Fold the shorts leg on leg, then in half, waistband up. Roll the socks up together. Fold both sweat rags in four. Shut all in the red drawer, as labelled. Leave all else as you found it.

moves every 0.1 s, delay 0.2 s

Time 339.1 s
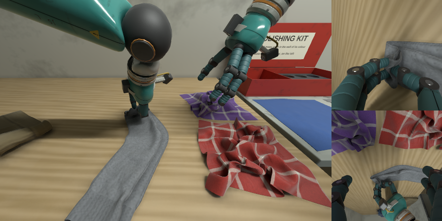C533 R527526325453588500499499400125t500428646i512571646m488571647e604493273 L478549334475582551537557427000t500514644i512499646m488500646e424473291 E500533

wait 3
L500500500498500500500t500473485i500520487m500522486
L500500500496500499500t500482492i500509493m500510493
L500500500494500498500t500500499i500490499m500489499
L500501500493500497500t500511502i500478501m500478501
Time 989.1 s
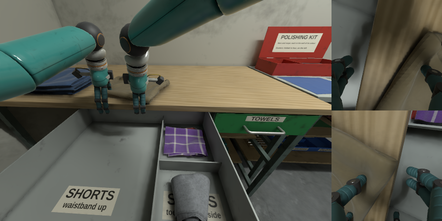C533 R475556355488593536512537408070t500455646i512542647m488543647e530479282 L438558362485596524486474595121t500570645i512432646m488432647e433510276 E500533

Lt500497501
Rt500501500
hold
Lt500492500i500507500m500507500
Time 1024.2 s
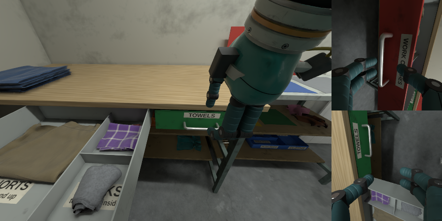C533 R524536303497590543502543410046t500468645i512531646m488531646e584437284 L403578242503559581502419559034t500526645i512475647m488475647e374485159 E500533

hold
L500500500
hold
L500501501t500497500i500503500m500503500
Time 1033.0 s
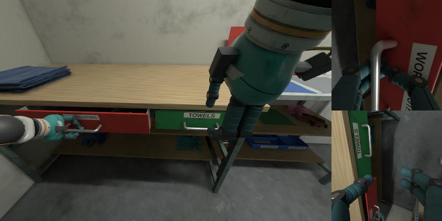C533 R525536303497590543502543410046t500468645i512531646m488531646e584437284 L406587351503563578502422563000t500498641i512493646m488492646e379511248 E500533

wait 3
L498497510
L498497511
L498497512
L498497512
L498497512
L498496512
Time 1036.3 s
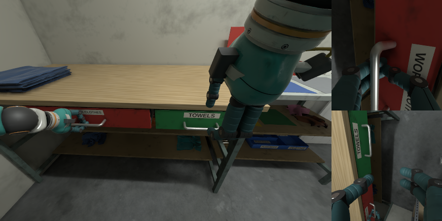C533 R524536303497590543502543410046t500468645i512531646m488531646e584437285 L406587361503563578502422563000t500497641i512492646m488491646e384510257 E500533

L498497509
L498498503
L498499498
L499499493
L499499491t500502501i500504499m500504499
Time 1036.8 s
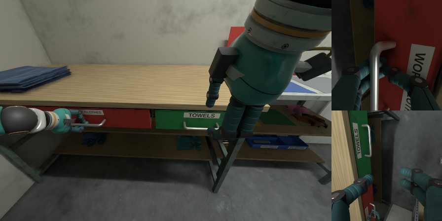C533 R524536303497590543502543410046t500468645i512531646m488531646e584437284 L406587360503562578502422562000t500498641i512493646m488493646e383510255 E500533

L500500494m500504499
Lt500498499i500504498m500505498
Lt500497499i500505498m500505498
Li500505498m500506497
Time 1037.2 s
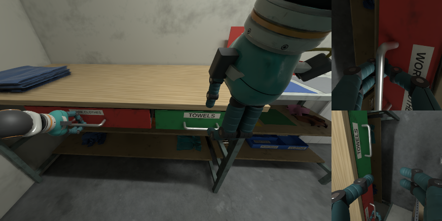C533 R524536303497590543502543410046t500468645i512531646m488531646e584437284 L406587357502562579502421562000t500501643i512495645m488495646e382511252 E500533

Lt500499499i500503499m500503498
Lt500510502i500493501m500493500
Lt500522503i500482501m500482501
Lt500524503i500480501m500480501
Lt500518502i500484501m500484501
Lt500515501
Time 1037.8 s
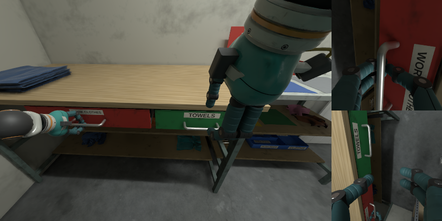C533 R526531293497590543502543410046t500468645i512531646m488531646e586432274 L408582347503562579502421562009t500512644i512486646m488486646e384506242 E500533

Lt500514502
Lt500515502
Lt500516503
Lt500516504
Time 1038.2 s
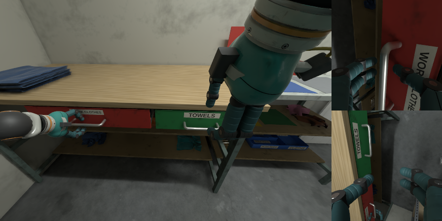C533 R526531293497590543502543410046t500468645i512531646m488531646e586432274 L408582347503562578502422562028t500520643i512475647m488474647e384506242 E500533

Lt500517504
Lt500518504
L500495505t500518504
L500492502t500519504
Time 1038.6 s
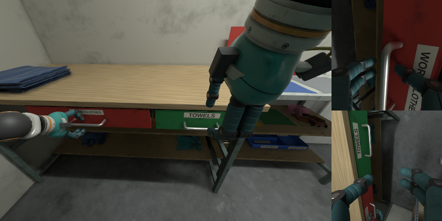C533 R526531293497590543502543410046t500468645i512531646m488531646e586432274 L408583346503562578502422562031t500522643i512474647m488474647e383506242 E500533

L500489498t500519504
L500486493t500518503
L500484488t500515502
L499483483
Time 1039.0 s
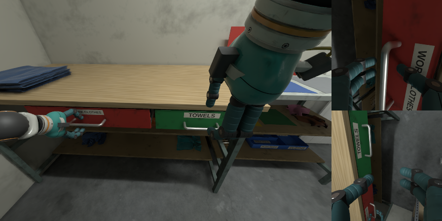C533 R526531293497590543502543410046t500468645i512531646m488531646e586432274 L408581345503562578502422562037t500528646i512474647m488474647e382505240 E500533

L499487484t500497499
L499493492t500488498
Lt500487498
Lt500490499
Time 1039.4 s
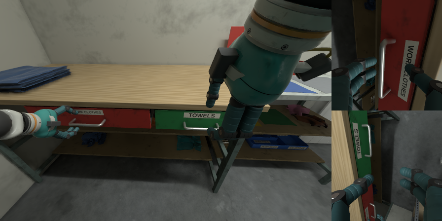C533 R524536303497590543502543410046t500468645i512531646m488531646e584437284 L406580348502562579502421562050t500541648i512474647m488474647e375505245 E500533

hold
L500499500
Rt500495500i500504500m500504500 L500499499t500503500i500496500m500496500
Rt500487500i500513500m500513500 L500497493t500512500i500487500m500488500
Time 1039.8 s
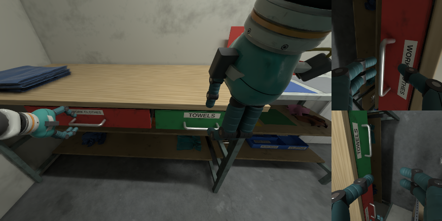C533 R526531293497590543502543410046t500468645i512531646m488531646e586432274 L407574338503562579502421562037t500528646i512474647m488474647e376500235 E500533

R501500500t500479500i500521500m500521500 L500494486499500500500t500520500i500479500m500480500
R502499500t500475500i500526500m500526500 L500489478498500500500t500526500i500474500m500474500
R503499500t500479500i500521500m500521500 L499485472497500500500t500527500i500473500m500473500
R505499500 L500483471497501500500t500519499i500481499m500481499
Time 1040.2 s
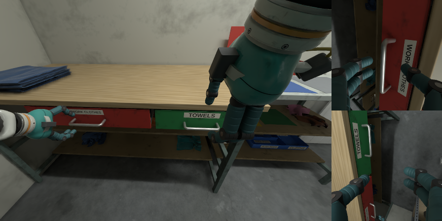C533 R526531293497590543502543410067t500457646i512541647m488542647e586432274 L407573335503562578502422562056t500537646i512464647m488464647e374498233 E500533

R506499500 L500482472497501500500i500490499
R507498500i500502500 L500481474497500500500
R508498499 L500480475497500500500
R510498499 L501478476495500500500
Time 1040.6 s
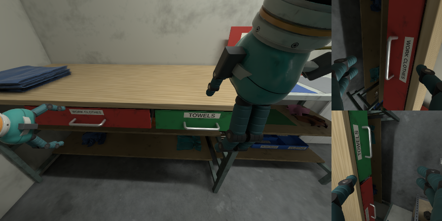C533 R527536303497590543502543410108t500437646i512562647m488562647e586437283 L406571333503565576502424565108t500563646i512438647m488438647e366494236 E500533

R511497499 L501476477494500500500
R514497500 L501474479493500501500
R516497500 L501474480493500501500
R514497500 L501478485494500500500
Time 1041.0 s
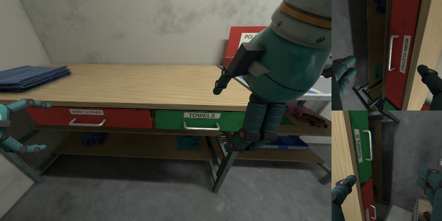C533 R532530292497590543502543410109t500436646i512563647m488562647e592431270 L407556312503570571502429570110t500564645i512438647m488437646e364476222 E500533

R510497500 L501484490496500500500
R505499500 L500492495
hold
hold
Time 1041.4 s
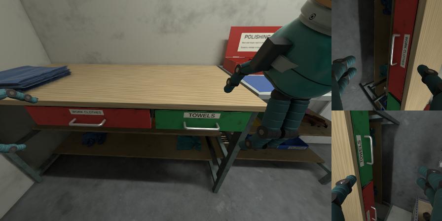C533 R536534303497590543502543410109t500436646i512563647m488562647e597435277 L406552315502576565503435576110t500564645i512438647m488437646e361470229 E500533

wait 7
L500499500
hold
hold
hold
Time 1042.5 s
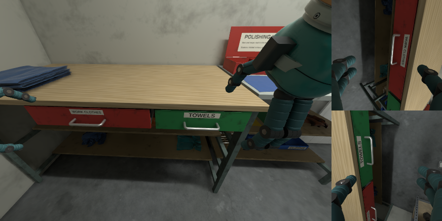C533 R539529292497590543502543410109t500436646i512563647m488562647e599430267 L408546304502576565503435576110t500564645i512438647m488437646e363464219 E500533

hold
hold
hold
hold
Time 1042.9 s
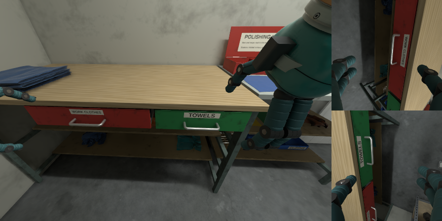C533 R539529292497590543502543410109t500436646i512563647m488562647e599430267 L408546304502576565503435576110t500564645i512438647m488437646e363464219 E500533

done
